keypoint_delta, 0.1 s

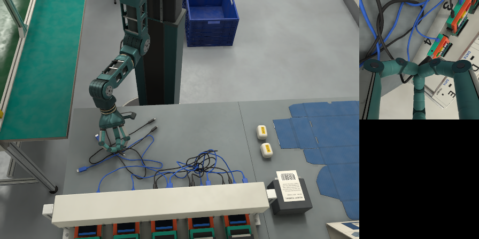R -189 1000 469, 22 54 -81, 1 -84 -55, 2, tips 0 -10 137, 6 3 134, -9 5 137. Base. Camera 1086, 4 85 52, 100 -4 0

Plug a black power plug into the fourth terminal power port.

R509499490493496494487504499t500506496i497498498m508495494
